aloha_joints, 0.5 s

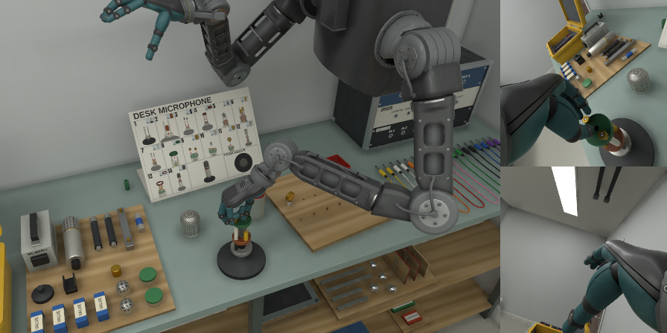R joints 36 15 -29 128 -6 -67 44, 583 -62 629, 76 31 -57, 61 -7 79, 96, tips 15 -12 123, 21 106 124, 4 106 125, -13 107 122. L joints 2 33 -40 123 2 -73 42, 411 123 186, 0 1 -100, -99 16 0, 17, tips 15 -31 125, 24 -63 126, 6 -63 125, -10 -40 66. Torso joints 604. Base. Camera 734 885 1009, -33 -71 -62, -91 41 2
[0.032, 0.580, -0.700, 2.144, 0.032, -1.266, 0.734, 0.18, 0.015, -0.031, 0.125, 0.024, -0.063, 0.126, 0.006, -0.063, 0.125, -0.010, -0.040, 0.066, 0.622, 0.262, -0.509, 2.226, -0.106, -1.165, 0.771, 1.00, 0.015, -0.012, 0.123, 0.021, 0.106, 0.124, 0.004, 0.106, 0.125, -0.013, 0.107, 0.122, 0.604, 0.000, 0.000, 0.000]

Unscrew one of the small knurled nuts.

[0.385, 0.856, -0.896, 1.969, 1.051, -0.910, -0.393, 0.18, 0.015, -0.031, 0.124, 0.024, -0.063, 0.125, 0.006, -0.064, 0.125, -0.010, -0.040, 0.065, 0.623, 0.262, -0.509, 2.226, -0.105, -1.166, 0.771, 1.00, 0.015, -0.012, 0.123, 0.021, 0.106, 0.124, 0.004, 0.106, 0.125, -0.013, 0.107, 0.122, 0.603, 0.000, 0.000, 0.000]
